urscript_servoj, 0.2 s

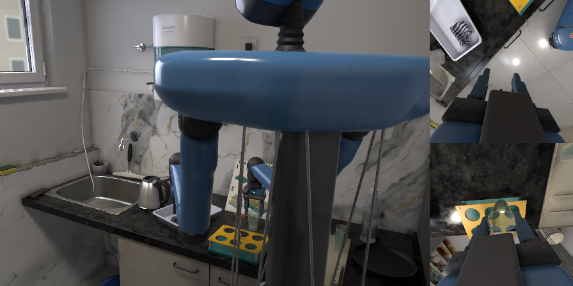R joints -16 24 79 0 -104 45, 557 -78 157, 0 -1 -100, -49 -87 1, 56. L joints 7 5 116 0 -104 -99, 503 269 226, 30 4 -95, -96 4 -29, 50. Torso joints 817. Base. Camera -789 300 810, 96 -14 -23, -14 -99 2
servoj([-0.2836, 0.4151, 1.3875, -0.0058, -1.8070, 0.7913]) # right
rq_move(103) # right
servoj([0.1240, 0.0940, 2.0319, -0.0018, -1.8237, -1.7283]) # left
rq_move(119) # left
set_torso([0.817])
set_base([0.000, 0.000, 0.0000])

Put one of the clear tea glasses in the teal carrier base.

servoj([-0.3704, 0.4280, 1.3389, -0.0022, -1.7635, 0.9664]) # right
rq_move(119) # right
servoj([0.1239, 0.0931, 2.0334, -0.0016, -1.8240, -1.7283]) # left
set_base([0.000, 0.000, -0.0001])
